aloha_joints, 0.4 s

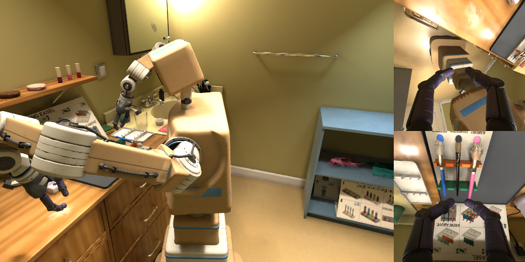R joints 150 34 -118 129 -75 18 108, 384 -281 159, 36 -13 -93, 34 94 0, 18, tips 0 -17 145, 0 18 147. L joints 137 40 -128 92 -65 57 -115, 390 251 149, -18 -43 -88, 20 -89 40, 21, tips 0 19 146, 0 -19 147. Torso joints 379. Base. Camera -32 853 640, 3 -91 -41, -100 -3 -1
[2.393, 0.693, -2.226, 1.600, -1.126, 0.989, -2.006, 0.17, 0.000, 0.019, 0.146, 0.000, -0.019, 0.147, 2.626, 0.600, -2.064, 2.257, -1.300, 0.316, 1.877, 0.15, 0.000, -0.017, 0.145, 0.000, 0.018, 0.147, 0.379, 0.000, 0.000, 0.000]

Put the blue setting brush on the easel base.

done
